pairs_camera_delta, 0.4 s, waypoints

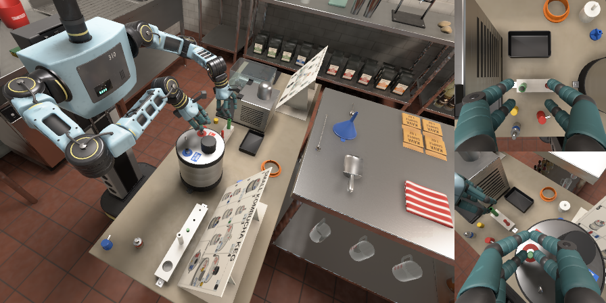R -92 -114 906, 50 42 76, 25 77 -59, 0, tips 18 -7 130, 19 6 130, -19 12 132, -19 -12 132. L 9 -198 1100, 24 72 65, -43 68 -59, 50, tips 19 33 131, 19 -32 131, -19 -32 131, -19 32 131. Base. Camera 1682, 7 -63 -78

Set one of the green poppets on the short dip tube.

R: position x=+0 y=+6 z=+5 rotation rx=-0.1 ry=+0.1 rz=+0.1 grip=+1 thumb thumb_x=+0 thumb_y=+2 thumb_z=+0 index index_x=+0 index_y=-2 index_z=-1 middle middle_x=+0 middle_y=-7 middle_z=-2 ring ring_x=+0 ring_y=+7 ring_z=-2 | L: position x=+0 y=+0 z=+0 thumb thumb_x=+0 thumb_y=+0 thumb_z=+0 index index_x=+0 index_y=+0 index_z=+0 middle middle_x=+0 middle_y=+0 middle_z=+0 ring ring_x=+0 ring_y=+0 ring_z=+0 | base forward=+0 left=+0 turn_left=+0.0
